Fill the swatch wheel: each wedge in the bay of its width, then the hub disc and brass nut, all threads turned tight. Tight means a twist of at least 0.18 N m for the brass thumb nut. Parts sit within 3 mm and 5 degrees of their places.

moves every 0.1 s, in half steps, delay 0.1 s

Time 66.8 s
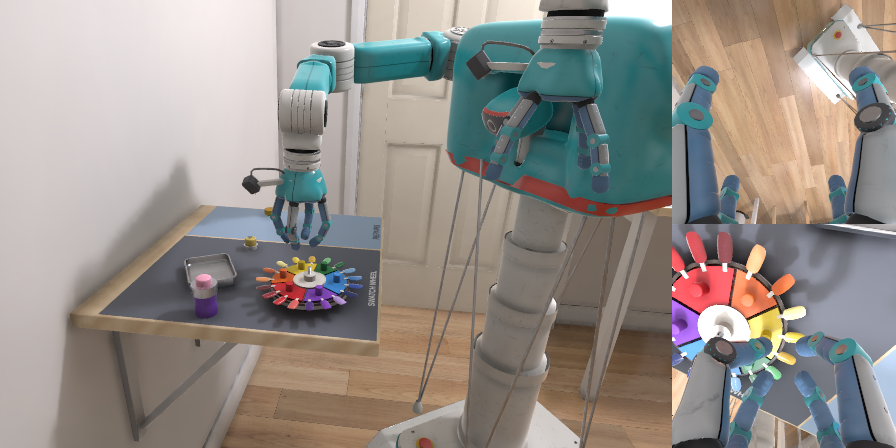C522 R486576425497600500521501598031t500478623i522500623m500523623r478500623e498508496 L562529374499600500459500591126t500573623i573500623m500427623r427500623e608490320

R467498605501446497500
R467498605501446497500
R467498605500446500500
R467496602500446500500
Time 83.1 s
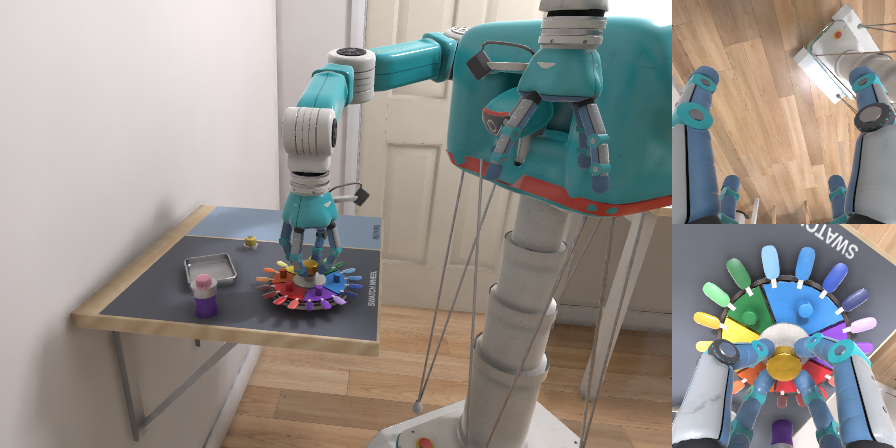C522 R492581407499600501459500409026t500480623i520500623m500520623r480500623e509512476 L562529374499600500459500591126t500573623i573500623m500427623r427500623e608490320

R502498499501614502500t500499499i495500500m500501500
R503498501498616501500t500508497i492500496m500493497r509500496
R501498502498618501500t500514494i484500491m500484492r519500491
R501498502500620500500t500516493i482500489m500481490r523500488
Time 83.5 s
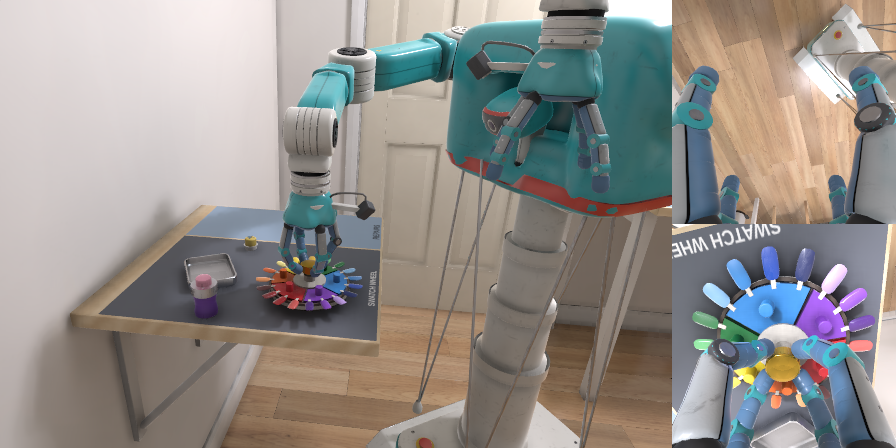C522 R492581407499600500407499463025t500481623i518500624m500519623r480500624e509512476 L562529374499600500459500591126t500573623i573500623m500427623r427500623e608490320

R501496502501618502500t500512495i485500492m500485493r518500491
R501496502501618502500
R501496502500618500500
R501496502500618500500
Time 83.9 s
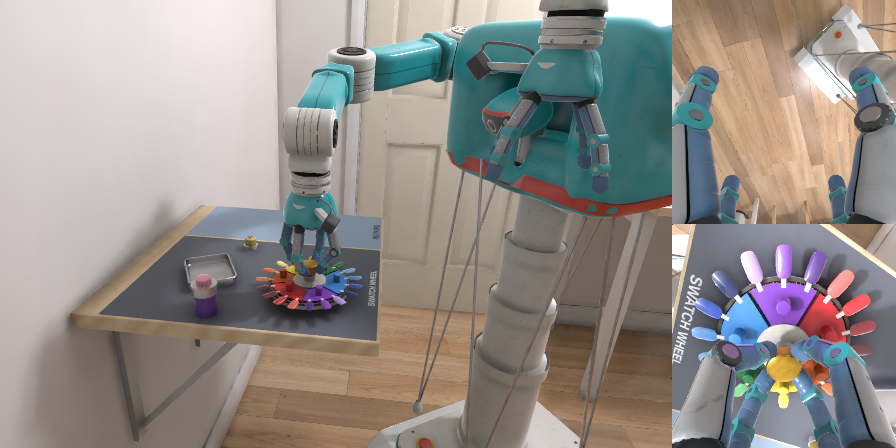C522 R492581407499600501413499549022t500483623i517500623m500518622r482500623e509512476 L562529374499600500459500591126t500573623i573500623m500427623r427500623e608490320

R501496502500618500500
R503496501501618502500e500506504
R503496501501620502500
R503496501501620502500
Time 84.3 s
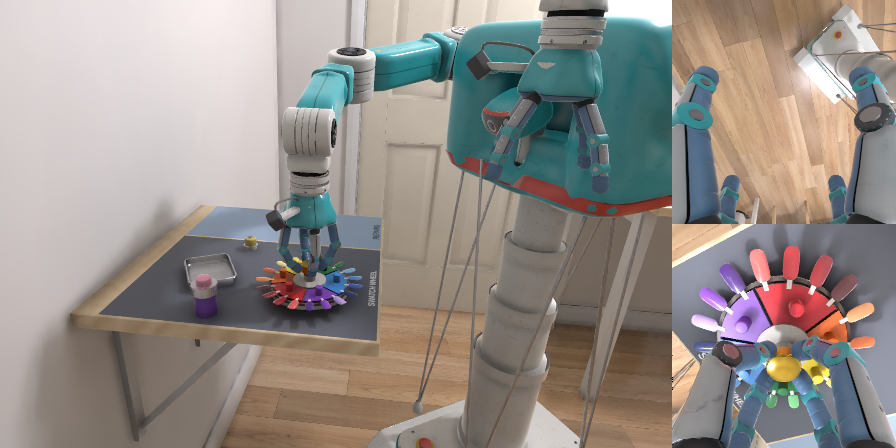C522 R492581407499600501483499599022t500482623i517500623m500518622r482500623e509512476 L562529374499600500459500591126t500573623i573500623m500427623r427500623e608490320

R503496501500618500500t500512494i484500492m501484492r518500491
R503496501498618501500i485501493m501485493r517501492
R503496501501618502500m501485493
R503496501501618502500m501485493
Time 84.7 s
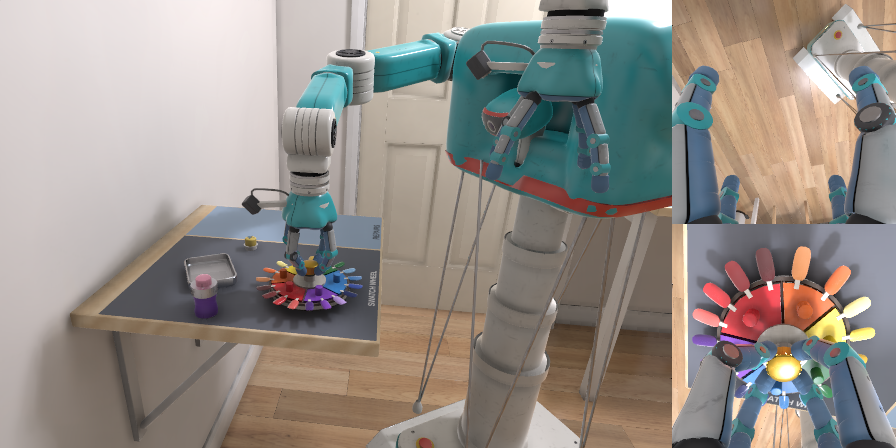C522 R492581407499600500566500575022t500483623i517500623m500518622r482500623e509513477 L562529374499600500459500591126t500573623i573500623m500427623r427500623e608490320

R503496501500618500500
R502496499500618500500
R502496499500620500500
R502496499501620502500
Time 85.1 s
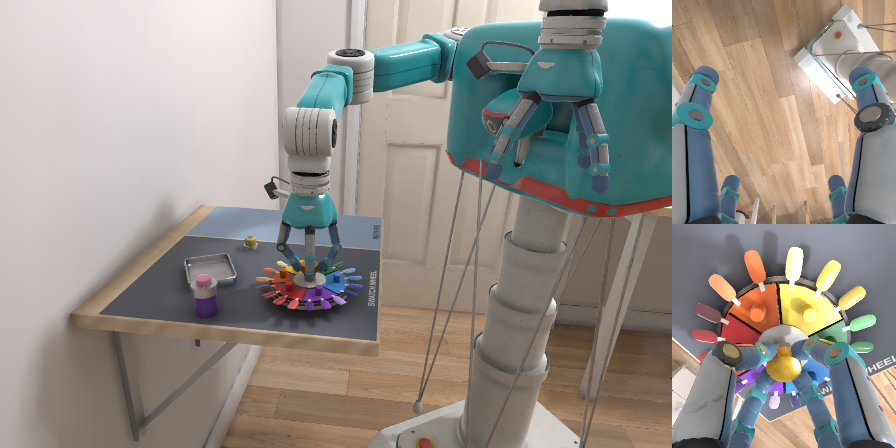C522 R492581407499600500600501496022t500483623i517500623m500518622r482500623e509513476 L562529374499600500459500591126t500573623i573500623m500427623r427500623e608490320

R502496499500618500500t500513493i483501491m501483491r519501490
R502496499500618500500t500515492i481501489m501481490r521501489
R502496499500618500500t500516491i479501488m501479488r523501487
R502496499501610502500i479501488m502479488r523501487
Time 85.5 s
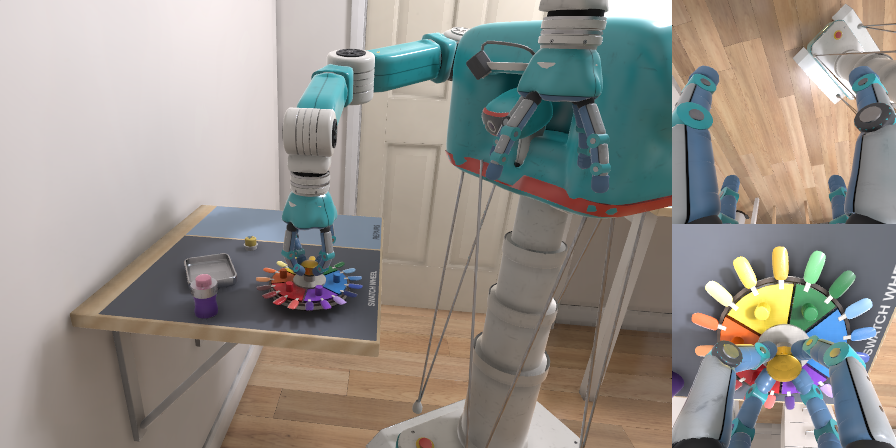C522 R492581407499600501560501420022t500483623i517500623m500518622r482500623e509513476 L562529374499600500459500591126t500573623i573500623m500427623r427500623e608490320

R502496499498570501500i479501488m502479488r523501487
R500496500498526501500i480501488m502479489r523501487
Ri480501488m502480489r523501487
Ri480501489m502480489r523501487
